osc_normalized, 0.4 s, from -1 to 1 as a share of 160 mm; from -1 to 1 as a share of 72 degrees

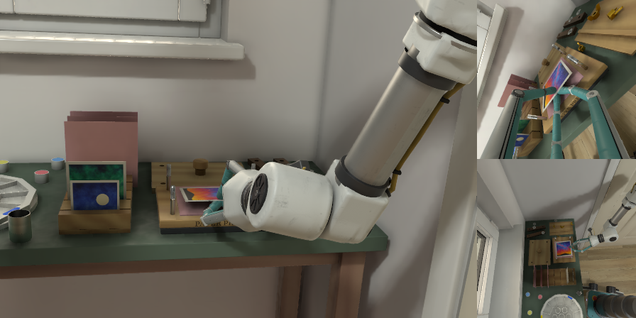R 371 -341 47, 88 30 -37, -35 -12 -93, 0, tips 0 -6 199, 5 4 199, -5 4 199. Base. Camera -451 -380 380, 95 2 -30, 4 -100 5

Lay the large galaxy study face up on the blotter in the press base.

[-0.002, -0.002, -0.003, 0.000, 0.000, 0.000, 0.92, 0.000, -0.062, 0.012, 0.052, 0.034, 0.014, -0.052, 0.035, 0.014, 0.000, 0.000, 0.000]
